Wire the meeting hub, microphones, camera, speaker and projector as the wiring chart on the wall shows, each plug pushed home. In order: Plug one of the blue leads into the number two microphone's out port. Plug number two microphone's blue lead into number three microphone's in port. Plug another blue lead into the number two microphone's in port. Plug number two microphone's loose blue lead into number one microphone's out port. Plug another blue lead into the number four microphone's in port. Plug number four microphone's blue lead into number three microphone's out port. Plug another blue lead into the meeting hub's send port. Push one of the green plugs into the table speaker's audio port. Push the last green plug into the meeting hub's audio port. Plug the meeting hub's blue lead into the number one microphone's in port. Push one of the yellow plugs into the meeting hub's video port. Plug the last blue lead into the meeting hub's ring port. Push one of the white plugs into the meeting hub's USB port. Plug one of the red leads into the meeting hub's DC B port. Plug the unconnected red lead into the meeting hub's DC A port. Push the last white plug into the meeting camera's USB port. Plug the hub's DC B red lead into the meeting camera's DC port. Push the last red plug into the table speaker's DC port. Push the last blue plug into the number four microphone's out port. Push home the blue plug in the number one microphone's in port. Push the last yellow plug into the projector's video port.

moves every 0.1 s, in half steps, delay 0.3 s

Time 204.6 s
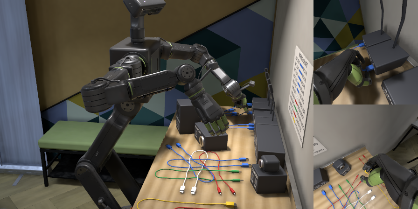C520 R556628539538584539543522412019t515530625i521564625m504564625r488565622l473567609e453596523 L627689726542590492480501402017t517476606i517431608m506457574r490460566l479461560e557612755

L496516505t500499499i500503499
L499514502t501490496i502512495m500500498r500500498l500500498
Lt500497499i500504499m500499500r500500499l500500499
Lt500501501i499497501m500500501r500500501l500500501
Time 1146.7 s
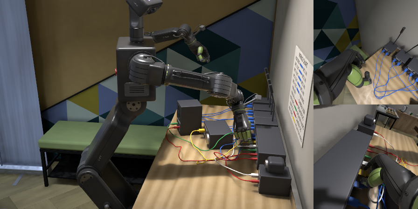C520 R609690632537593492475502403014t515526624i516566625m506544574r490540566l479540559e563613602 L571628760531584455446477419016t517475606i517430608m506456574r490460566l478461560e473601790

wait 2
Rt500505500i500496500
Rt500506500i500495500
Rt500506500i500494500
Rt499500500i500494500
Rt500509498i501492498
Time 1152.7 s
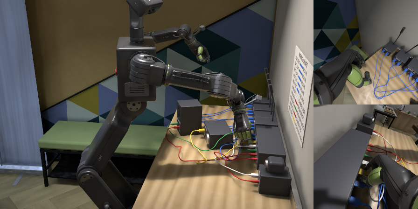C520 R609690633536593492472502404007t517531625i516560625m506545563r490543556l478542551e563613603 L571628760531584455446477419016t517475606i517430608m506456574r490460566l478461560e473601790

R501498496498496499500
R497498497498494499500
hold
R497498497
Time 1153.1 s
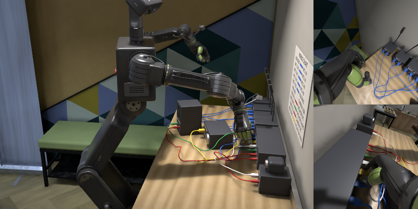C520 R609690632536593492472502404006t515531624i516560625m506545563r490543556l478542551e563614604 L571628760532584455445477419016t517475606i517430608m506456574r490460566l478461560e473601790

hold
hold
hold
Rt503521493i504481493
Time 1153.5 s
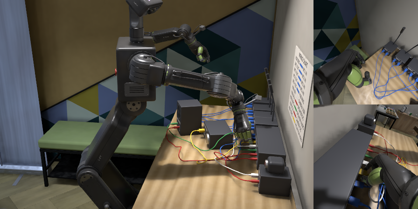C520 R609690632537593492475501403006t516531624i516560625m506545563r490543556l478542551e563613603 L571628760531584455446477419016t517475606i517430608m506456574r490460566l478461560e473601790

Rt499500500i500499500
Rt500498500i499502500
Rt500496500i498504500
Rt500495499i499506499m500500502r500499502l500499501
Rm500499506r501496503l501498505
Rt500497500m500499504r500499505l500499503
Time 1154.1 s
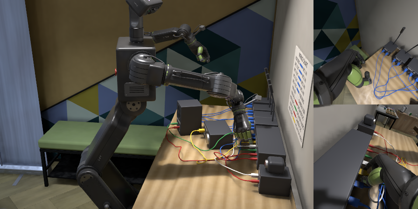C520 R609690632537593492475501403009t515529625i516562626m506545563r490543556l478542551e563613603 L571628760531584455445477419016t517475606i517430608m506456574r490460566l478461560e473601790

Ri500504501m500499507r500499503l501498505
Ri499505501r500501505l501499504
Rt499498501m500500505
Rr500501503
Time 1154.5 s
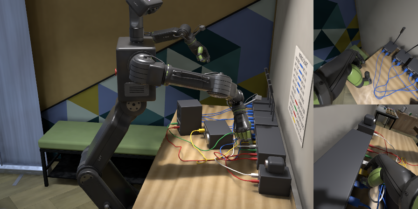C520 R609690632537593492475501403012t515527624i515565624m507544567r490540559l478540554e563613603 L571628760531584455446477419016t517475606i517430608m506456574r490460566l478461560e473601790

Ri499505501m500500502r500500502l500500502
R496492499t499497500
R490478499
R485468493r500499501
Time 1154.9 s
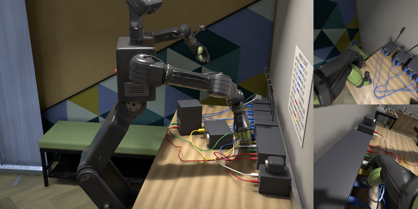C520 R609690632537593492475501403013t515527625i515566625m507544573r490541564l479539558e563613603 L571628760531584455446477419016t517475606i517430608m506456574r490460566l478461560e473601790

R484466481t500501500i500498500
R485474466
R486486449i500497499
R488492437
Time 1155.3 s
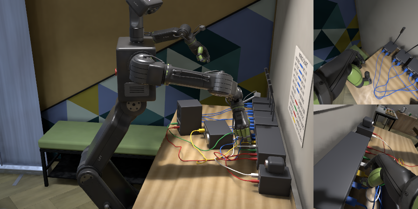C520 R607685632537593492475501403018t515524624i515571626m507544574r490541566l478539560e564611601 L571628760531584455445477419016t517475606i517430608m506456574r490460566l478461560e473601790

R488496434
R487496436
R487496436502498501500
R487496441
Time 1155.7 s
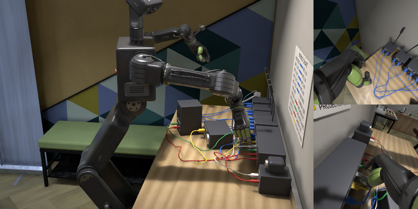C520 R605683621537593492475501403015t515526625i515568625m507544574r490540566l478539560e564607591 L571628760531584455445477419016t517475606i517430608m506456574r490460566l478461560e473601790

R489496451500500500500
R493496468
hold
R498498496
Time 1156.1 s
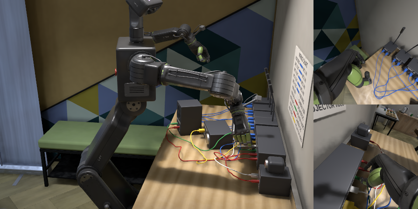C520 R602682608536593493476502403015t515526625i515567625m507544574r490540566l478539560e561605578 L571628760531584455445477419016t517475606i517430608m506456574r490460566l478461560e473601790

hold
hold
hold
R503500515
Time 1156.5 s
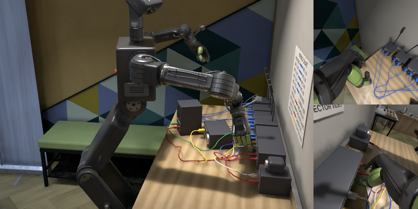C520 R602682606536593493476502403015t515526625i515567625m507544574r490540566l478539560e560604575 L571628760531584455446477419016t517475606i517430608m506456574r490460566l478461560e473601790

R507502535500500497500
R508504549
R509506553500500497500
R511508555500500497500
R511510549498500496500
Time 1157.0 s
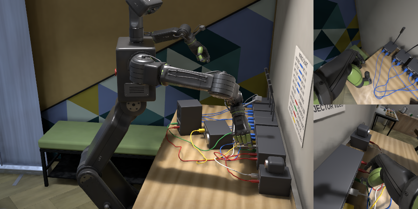C520 R603682609537593492476502403015t515526625i515567625m507544574r490540566l478539560e561605578 L571628759531584455446477419016t517475606i517430608m506456574r490460566l478461560e473601790

R508516531
R505522510
R504522498
R504520495
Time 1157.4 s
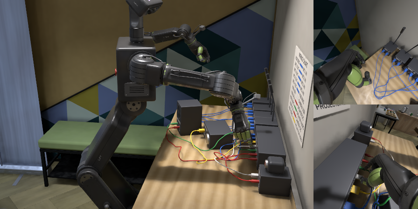C520 R606684621539592491475501403015t515526625i515567625m507544574r490540566l478539560e563608590 L571628760531584455446477419016t517475606i517430608m506456574r490460566l478461560e473601790

R503512497
hold
hold
hold
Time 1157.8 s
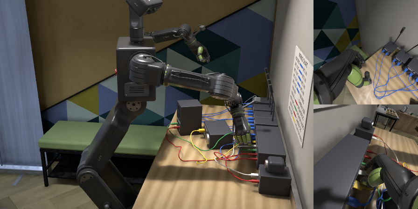C520 R607689622539592491475501403014t515526625i515567625m507544574r490540566l478539560e563611593 L571628760531584455446477419016t517475606i517430608m506456574r490460566l478461560e473601790

hold
Rt500499500
Rt500505500i500496500
hold
Rt500505500i500496500
Rt500505500i500496500
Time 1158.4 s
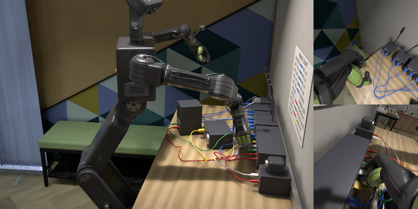C520 R607690622539592491476501403013t515527624i515567625m507544574r490540566l478539560e563612593 L571628760531584455446477419016t517475606i517430608m506456574r490460566l478461560e473601790

Rt500500499i500496500
Rt500499500i500496500
Rt500502500i500499500
Rt501515496i502489496m500500499r500500499l500500499
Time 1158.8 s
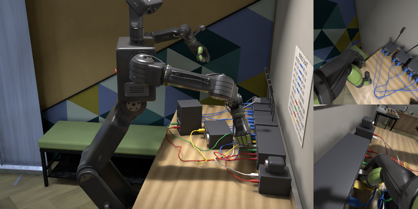C520 R607690622539592491476501403007t515532625i515563625m507543574r490540566l478539560e563612593 L571628760531584455446477419016t517475606i517430608m506456574r490460566l478461560e473601790

Rt503527490i504478491m500500497r500500497l501500497
Rt504534484i506470485
R497498497m500500497r500500497
Rm500500497r500500497l501500497
